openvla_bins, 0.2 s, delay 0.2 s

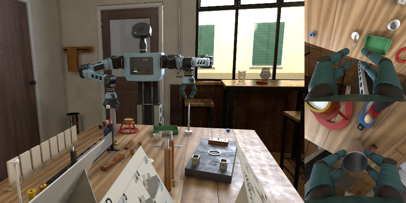R -303 59 1759, 1 98 19, -92 9 -39, 39, tips 20 -28 130, 19 27 131, -19 27 131, -19 -28 131. L 240 -36 1577, 1 98 18, -99 4 -15, 26, tips 19 21 131, 19 -21 131, -19 -21 131, -19 21 131. Base. Camera 514, -1 -98 -18

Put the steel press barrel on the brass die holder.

130 96 121 129 93 122 55 128 128 128 128 128 128 128 128 128 128 128 128 128 128 128 128 128 128 59 128 128 128 128 128 128 128 128 128 128 128 128 128 128 128
